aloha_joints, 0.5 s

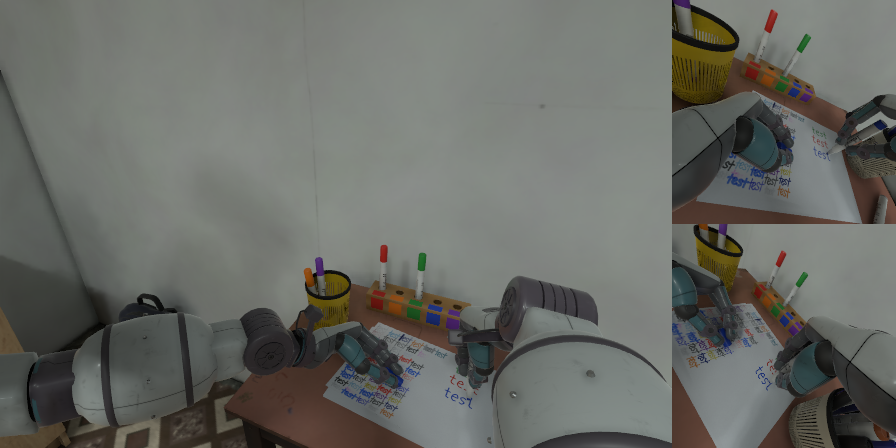R joints 30 33 -34 85 47 -51 -15, 683 -205 72, 0 0 -100, 81 59 0, 3, tips 22 45 153, 35 68 155, 9 68 154. L joints 12 7 -27 84 13 -26 74, 626 -74 27, 25 -81 -52, -89 -41 21, 5, tips 22 -43 154, 33 -65 154, 9 -71 155. Torso joints 561. Base. Camera 182 -328 595, 68 58 -45, 64 -77 -2
[0.206, 0.126, -0.478, 1.460, 0.224, -0.461, 1.292, 0.04, 0.022, -0.043, 0.154, 0.033, -0.065, 0.154, 0.009, -0.071, 0.155, 0.531, 0.568, -0.586, 1.478, 0.825, -0.897, -0.260, 0.03, 0.022, 0.045, 0.153, 0.035, 0.068, 0.155, 0.009, 0.068, 0.154, 0.561, 0.000, 0.000, 0.000]

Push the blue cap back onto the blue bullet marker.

[0.207, 0.126, -0.478, 1.458, 0.226, -0.462, 1.292, 0.00, 0.022, -0.054, 0.150, 0.032, -0.062, 0.153, 0.009, -0.066, 0.153, 0.531, 0.582, -0.579, 1.478, 0.844, -0.895, -0.274, 0.00, 0.024, 0.060, 0.148, 0.032, 0.059, 0.151, 0.008, 0.062, 0.152, 0.560, 0.000, 0.000, 0.000]
